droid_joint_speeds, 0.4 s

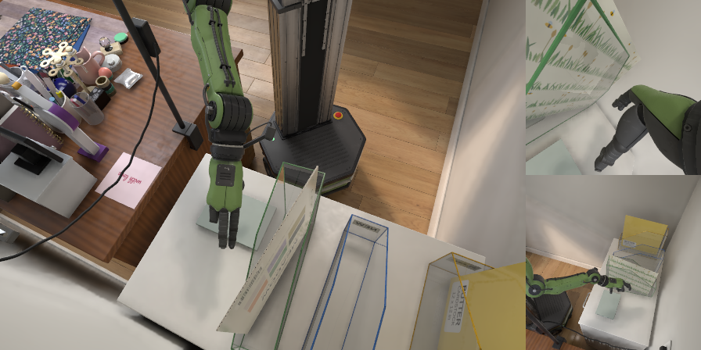R joints 4 34 79 -37 31, 535 -476 172, 21 -26 -94, 90 -33 29, 96, tips 15 -11 123, 24 102 125, 7 104 126, -10 40 66. Torso joints 915. Camera 777 -441 794, -45 9 -89, 35 93 -8

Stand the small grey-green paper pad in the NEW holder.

[0.26, -0.27, -0.90, 0.36, 0.14, 0.00, 0.000, 0.000, 0.000, 0.000, 0.000, 0.000, 0.000, 0.000, 0.000, 0.000, 0.000, 0.000, 0.000]
